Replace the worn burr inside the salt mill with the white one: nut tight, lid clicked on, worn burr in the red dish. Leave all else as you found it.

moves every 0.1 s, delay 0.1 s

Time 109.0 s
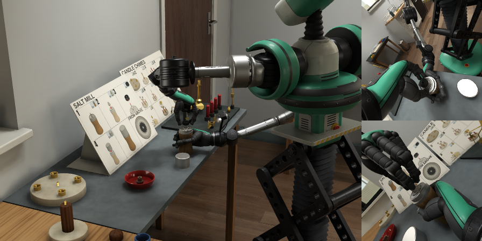C522 R497709723419510442442495581000t516535621i521558623m505540615r488551620l473593608e627680744 L503690729500600499410499457032t515477625i524429625m506430625r490459561l479461555e495617648

L500499499501449501500
L501499499501452501500r500500502l500500502
L501499500501457501500r500500502l500500502
L501498500501461501500
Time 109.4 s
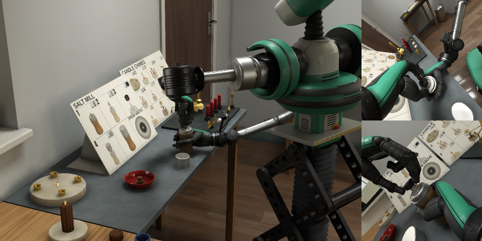C522 R497710723419510442442495581000t516535621i521558623m505540615r488551620l473593608e627680744 L503690728500600499462499408032t515477625i524429625m506430625r490461564l479461558e499618630

L501499500501462500500r500499501
L501499500500463500500
L501499500500462501500
L501499500500460501500
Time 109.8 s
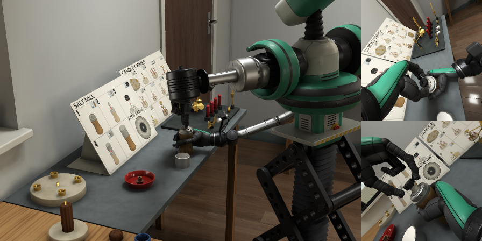C522 R497710723419510442442495581000t516535621i521558623m505540615r488551620l473593608e627680744 L503690728501600499516499401032t515477625i524429625m506430625r490460566l479461559e501618624

Ri499486496 L501499501501458501500e492496517
L500499501500454501500
L499499501500450501500
L501500500500448500500
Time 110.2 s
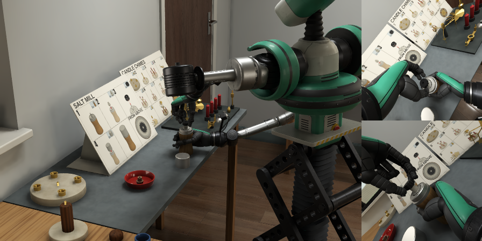C522 R497710723419510442442495581000t516535621i521559624m505540615r488551620l473593608e628680744 L503690728501600500572500431032t515477625i524429625m506430625r490460566l479461559e499617630

L501500500499448500500
L501500500498448500500e494500558
L501500500498449500500
L501499500498455501500
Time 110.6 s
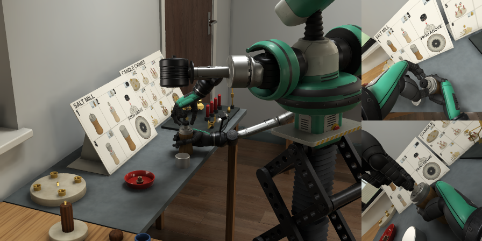C522 R497710723419510442442495581000t516535621i521559624m505540615r488551620l473593608e628680744 L503690729501600502600499501032t515477625i524429625m506430625r490460566l479461559e495618651

L502500499498465500500e503504533
L501500499498478500500
L500499499499491500500
hold
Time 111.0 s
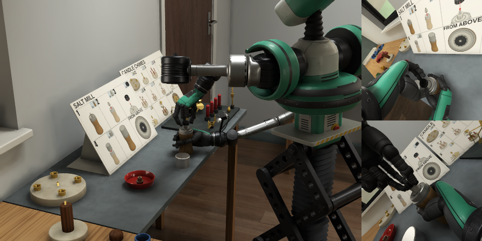C522 R497710723419510442442495581000t516535621i521559624m505540615r488551620l473593608e628680744 L503690729500600501591500542032t515477625i524429625m506430625r490460566l479461559e495619665

hold
Ri499484494m500499500
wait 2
L501500500500501500500t500496500i500504500m500503500
L501500500500502500500t500494500i500505500m500504500
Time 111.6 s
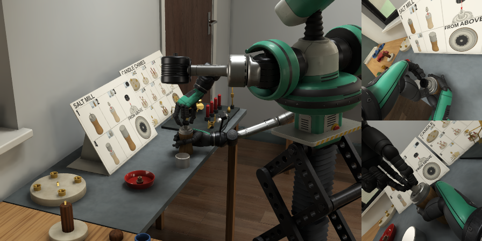C522 R497710723419510442442495581000t516536621i520557623m505540615r488551620l473594608e628680744 L503690729500600500590500543032t515477625i524430625m506430625r490460566l479461559e496619665

L500499500500503500500i500505500m500504500
L500499500500503500500t500495500i500505500m500504500
Ri500487496 L500499500500504500500t500500499i500505500m500504501
L500500500500506500500t500501500i500501500m500504501
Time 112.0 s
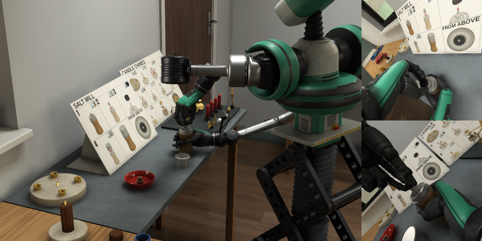C522 R497710723419510442442495581000t516536621i520557623m505540615r488551620l473594608e628680744 L503690729500600500592500539022t515472625i524435626m506435625r490460566l479461559e495619665

L500500500500509500500t500495499i500503499m500501499
L501500499500515500500t501486497i499505498m500502498r500500498l500499498
L500499499500531500500t501484496i499506498m500503498r500500497l501500497
L500499499500546500500t501487496i499507498m500504498r500500497l501500497e499494458
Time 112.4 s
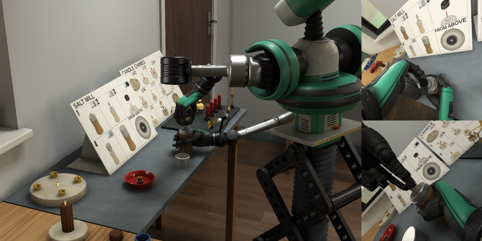C522 R497710723419510442442496581000t516536621i521558623m505540615r488551620l473594607e628680744 L503690729501600500598500521019t515471624i524436626m506436625r490460565l479461558e495619661

L500499499501553500500t501487496i499508498m500505498r500500497l501500498
L501499499501555500500t501485496i499509498m499506498r500500497l500500498
L500499500501556500500t501483495i498509497r500500497l500500498
L500499500501555500500i498510497r500500497l500500498
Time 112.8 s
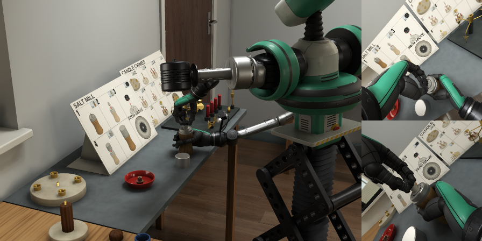C522 R497710723419510442442496581000t516536621i521558623m505540615r488551620l473594607e628681744 L503690728500600499584499446019t515470624i524436626m506437625r490460561l479461555e496618641

L500500500500550500500m500506498r500499497l500499498
L500500500500545499500l500499498
L500500500500541499500
L500500500501539499500r499499499l500499499
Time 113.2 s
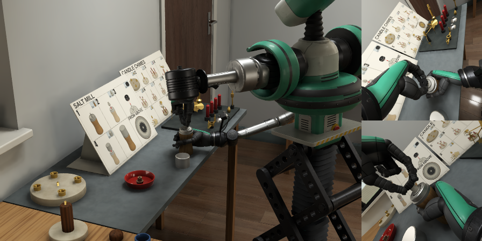C522 R497710723419510442442496581000t516536621i521558623m505540615r488551620l473594607e628681744 L503690728500600498528498404018t515470624i524436625m506438625r491459558l479460552e501619625

L500500500501537499500e498496503
Rr500498499l501502499 L499499500500537499500
L499499500500539499500r500499499l500499499
L500500500500541499500
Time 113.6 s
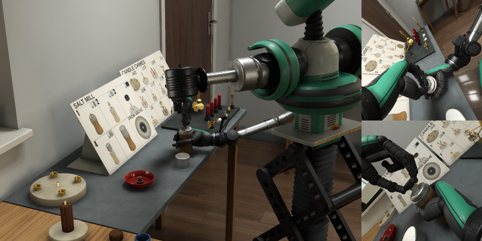C522 R497709723419510442442495581000t516536621i521558623m505540615r488551619l473595607e627680744 L503690729499600499473499404018t515470624i524436625m506438625r490458557l478459552e500618626

L500500501500545499500
L501500501500551499500
L501500501500554499500
L501500501499555499500
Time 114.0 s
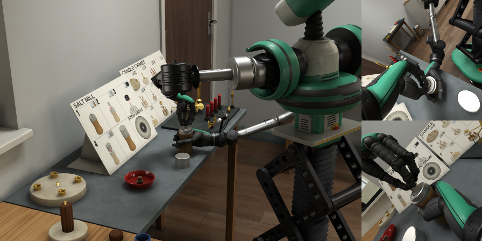C522 R497710723419510442442496581000t515536621i521558623m505540615r488551619l473595607e627680744 L503690729499600501418500443018t515470624i524436625m506438625r490458556l478458551e497618638

L501500501499556500500e496501553
Rm500498499r500499500l499502499 L501500500499556500500
L500499500499556500500e503498550
L501500500499555500500e506493545
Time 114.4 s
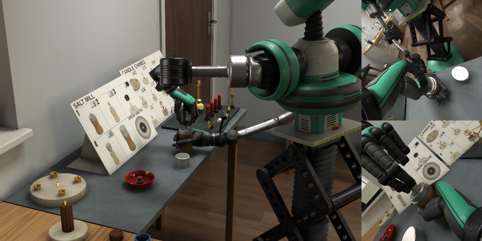C522 R497710723419510442442496581000t515536621i521558623m505540615r488551620l473595607e628680744 L503690729500600501402500522018t515470624i524436626m506438625r490458556l478458551e495619659

L501500500499548501500
L500499500499538501500
L500500500499524501500
L500500500499510501500
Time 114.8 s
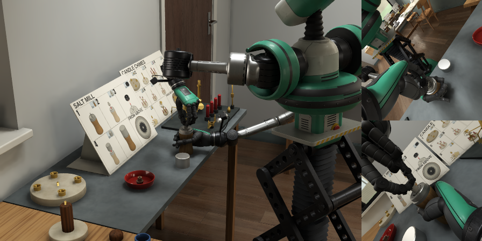C522 R497710723419510442442496581000t516536621i521558623m505540615r488551620l473595607e627680744 L503690729500600501435499576018t516470624i524436626m506437625r490458556l478458551e497617673

Lt499486496i499509497m500505498r500499499
Lt499489497i499508498m500503499
hold
L501499500500498500500t500495499i499504499m500502499
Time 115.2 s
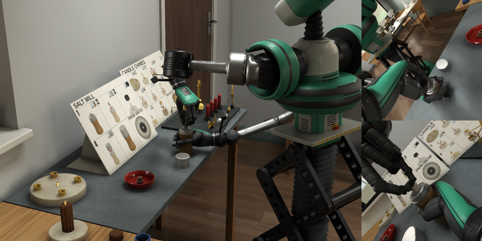C522 R497710723419510442442496581000t516536621i521558623m505540615r488551620l473595607e627680744 L503690729500600500438499578019t515470624i524436626m506437625r490457555l478458551e497617674

L501500500500494500500t501500500i499500500m500501500r500501500
L500500499500481500500t501501500i500499500m500499500e498498492
L500500499500463500500t501501500i500498500
L499499499500452500500t501502500i500498500m500498500
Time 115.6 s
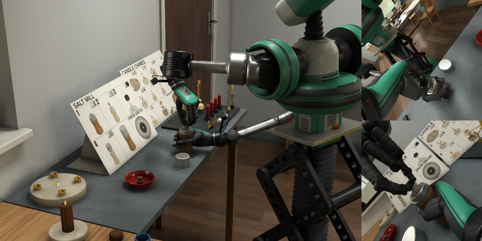C522 R497709723419510442441496581000t515536621i521558623m505540615r488551620l473595607e627680744 L503690729500600500423499564022t515472624i524434626m506435625r490458556l478458551e497617673

L500500499500448500500t501503500i500497500m500497500e494502463
L500499499500448500500t500505500i500496500m500495500r500501502l500501501
L500499499500448500500r500501506l501502505
L501498500501448500500t500502500r500501505l500502504e502499452
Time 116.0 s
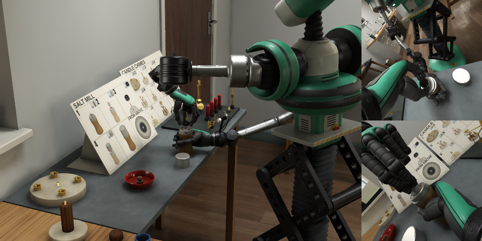C522 R497710723419510442442495581000t515536621i521558623m505540615r488551620l473595607e628681744 L503690729499600499400499494030t515476624i524430626m506431625r490459557l478459551e495617658

L501499499501448500500l501501506
L501499499501448500500i500500499r500500502
L501500499501448500500r500500502l501501503
Rr500498499 L501499499500451501500r500500502l500500502
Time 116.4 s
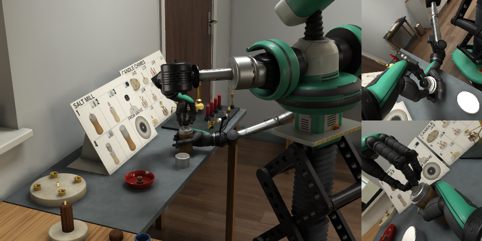C522 R497710723419510442442495581000t515536621i521558623m505540615r488551620l473595607e628680744 L503690729500600499432499426033t515477624i524430625m506430625r490459562l479460558e497617638

L501499499500457501500r500500502l500500501
L501499500501461501500r500500502
L501499500501462501500r500500502
L501498501501463501500
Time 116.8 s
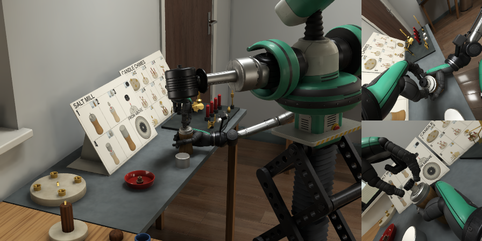C522 R497710723419510442442495581000t515536621i521558623m505540615r488550619l473595607e627680744 L503691728500600499489499401033t515477624i524430625m506430625r490459565l479461559e500618626

L501499500501462500500
L501499500501460500500
L500498501501458501500
L501499501500454501500
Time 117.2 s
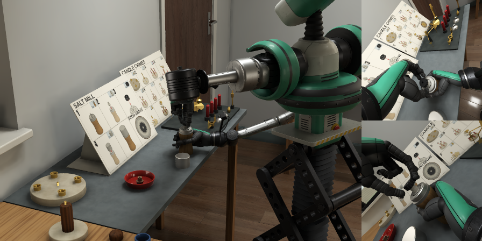C522 R497710723419510442442495581000t515536621i521558623m505540615r488550619l473596607e628680744 L503690728501600500545499411033t515477624i524430625m506430625r490459566l479461559e501619625

L501499501500450501500e486497541
L501500501499449501500
L500500500499448501500
L501501500499448500500e494499558
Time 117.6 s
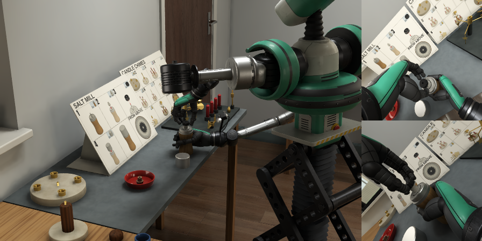C522 R497710723419510442442495581000t515536621i521558623m505540615r488550619l473596607e627680744 L503690729501600501593500463033t515477624i524430625m506430625r490459566l479461559e496619640

L501500500499449500500
L500499500498455500500e501501544
L501499499498464500500
L501499500498478500500
